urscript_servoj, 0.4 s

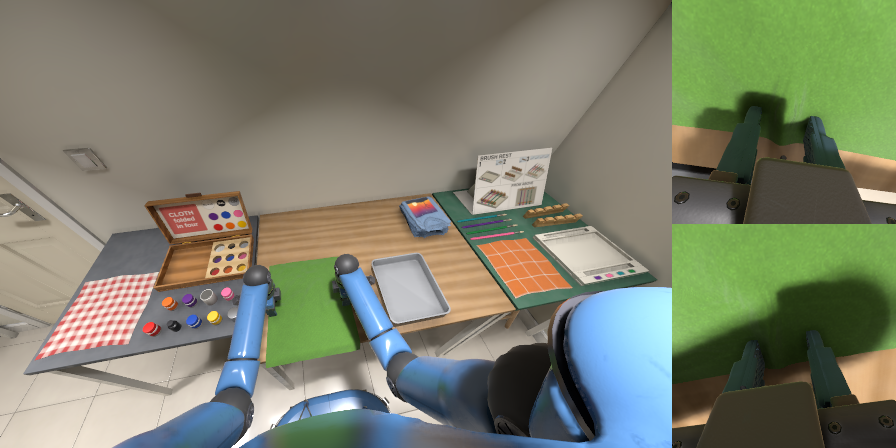R joints -14 8 90 0 -98 -76, 476 -116 14, 0 0 -100, 100 -1 0, 41. L joints -8 8 89 0 -98 -82, 484 158 14, 0 0 -100, -100 0 0, 41. Torso joints 720. Base. Camera 107 -15 845, 67 -12 -74, -18 -98 0
servoj([-0.2464, 0.1439, 1.5624, -0.0020, -1.7054, -1.3193]) # right
rq_move(143) # right
servoj([-0.1408, 0.1460, 1.5598, -0.0002, -1.7050, -1.4295]) # left
rq_move(143) # left
set_torso([0.720])
set_base([0.000, 0.000, 0.0000])

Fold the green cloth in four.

servoj([-0.2466, 0.1435, 1.5575, -0.0022, -1.7000, -1.3192]) # right
rq_move(159) # right
servoj([-0.1408, 0.1453, 1.5537, -0.0002, -1.6978, -1.4295]) # left
rq_move(156) # left
set_base([0.000, 0.000, 0.0002])
